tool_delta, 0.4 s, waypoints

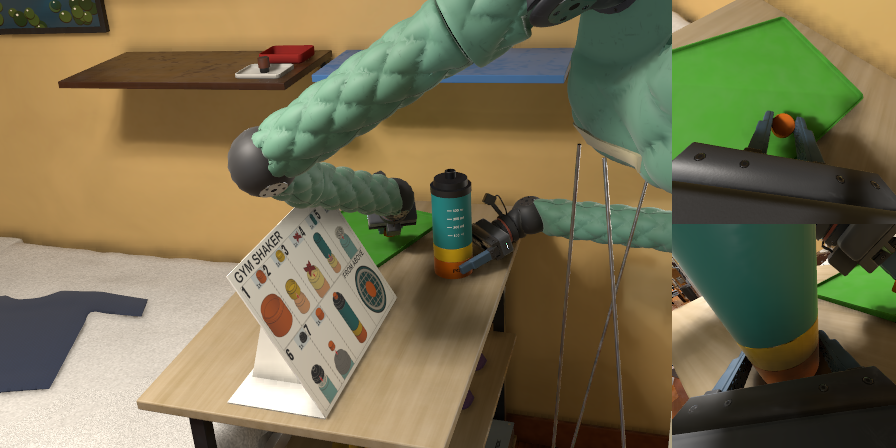R 190 862 1658, -89 29 -35, -36 0 93, 85. L 54 844 1815, -5 68 73, 100 0 7, 30. Base. Camera 889, -4 41 91, 100 9 0

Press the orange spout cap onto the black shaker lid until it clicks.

R500500500502500500490 L562510421500500500472 B500500500
